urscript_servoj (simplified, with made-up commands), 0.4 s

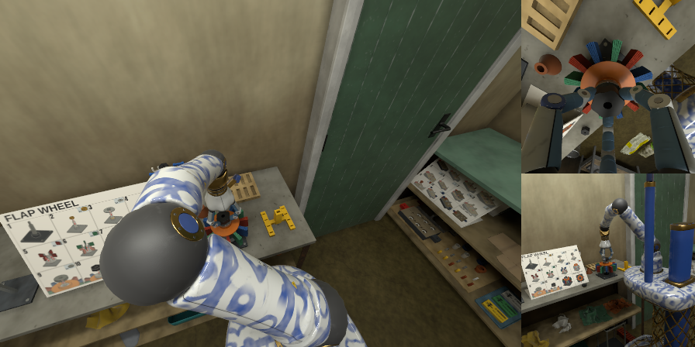R joints -80 37 -75 119 44 58 152, 418 138 145, 1 1 -100, -99 -16 -1, 39, tips 0 -27 146, 22 14 146, -25 14 146. Torso joints 580. Base. Camera 18 128 746, 67 -21 -72, -30 -96 0
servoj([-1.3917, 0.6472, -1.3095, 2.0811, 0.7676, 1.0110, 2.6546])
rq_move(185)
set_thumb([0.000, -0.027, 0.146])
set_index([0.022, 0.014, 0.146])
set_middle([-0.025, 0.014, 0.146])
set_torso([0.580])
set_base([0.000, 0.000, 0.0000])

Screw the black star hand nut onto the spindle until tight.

servoj([-1.3830, 0.6235, -1.2875, 2.0773, 0.7315, 0.9995, 2.5572])
rq_move(177)
set_thumb([0.000, -0.030, 0.146])
set_index([0.025, 0.015, 0.146])
set_middle([-0.026, 0.015, 0.146])
set_base([0.000, 0.000, -0.0001])
